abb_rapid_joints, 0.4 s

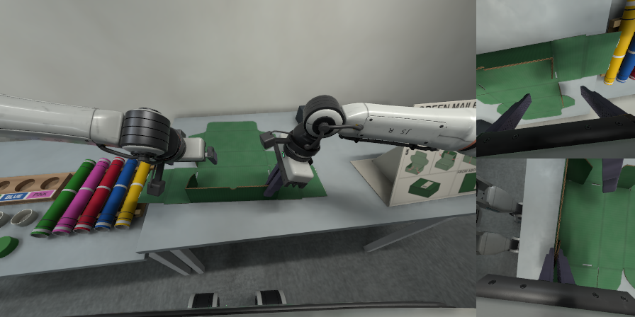R joints 90 44 -93 116 -87 73 -18, 397 -101 55, 0 24 -97, 100 0 0, 8. L joints 108 38 -111 125 -118 72 -87, 487 129 94, 54 -1 -84, 2 100 0, 128. Torso joints 279. Base. Camera 149 -3 467, 68 -2 -74, -3 -100 0
T_ROB_R: MoveAbsJ [90.1,44.2,-93.5,116.5,-87.2,73.5,-18.1], vmax, fine, tool0;
T_ROB_R: g_MoveTo 8.0;
T_ROB_L: MoveAbsJ [107.5,37.8,-111.2,124.7,-118.1,72.4,-87.2], vmax, fine, tool0;
T_ROB_L: g_MoveTo 128.0;
Set_torso [278.7];
Set_base [0.0,0.0,0.0];

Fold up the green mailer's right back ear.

T_ROB_R: MoveAbsJ [90.1,44.1,-93.5,116.5,-87.2,73.5,-18.0], vmax, fine, tool0;
T_ROB_R: g_MoveTo 48.0;
T_ROB_L: MoveAbsJ [94.4,33.1,-124.5,129.6,-161.0,80.2,-65.4], vmax, fine, tool0;
Set_base [0.1,0.1,0.0];
